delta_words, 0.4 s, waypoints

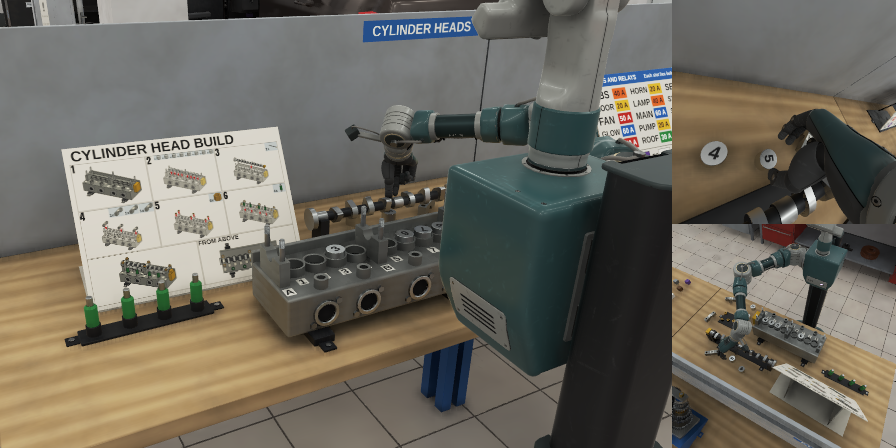R 145 568 1421, -1 100 0, 20 0 98, 46, tips 15 16 124, 23 77 125, 6 77 126, -10 40 66, -21 39 59. Base. Camera 640, 1 42 91, 100 -3 0

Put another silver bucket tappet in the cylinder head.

R right 2 down 46 close 1t500500500m500500500r500500500l501500500
